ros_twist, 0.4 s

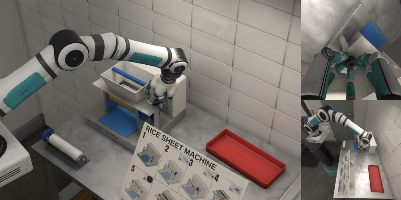R 720 -45 194, -7 37 -93, 6 93 36, 30, tips 0 -22 145, 21 5 144, 13 19 148, -15 20 148, -23 -6 147. Base. Camera -195 -1189 1438, 47 60 -65, 78 -63 -3

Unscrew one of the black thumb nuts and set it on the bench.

twist: {linear: {x: 0.001, y: -0.004, z: 0.004}, angular: {x: -0.10, y: 0.77, z: -1.86}}
gripper: {position: 0.040}
thumb: {thumb_x: 0.000, thumb_y: -0.011, thumb_z: 0.001}
index: {index_x: 0.011, index_y: -0.029, index_z: 0.005}
middle: {middle_x: 0.008, middle_y: 0.010, middle_z: -0.002}
ring: {ring_x: -0.003, ring_y: 0.006, ring_z: -0.003}
little: {little_x: -0.011, little_y: -0.004, little_z: -0.002}
cmd_vel: {linear: {x: 0.000, y: 0.000}, angular: {z: 0.000}}
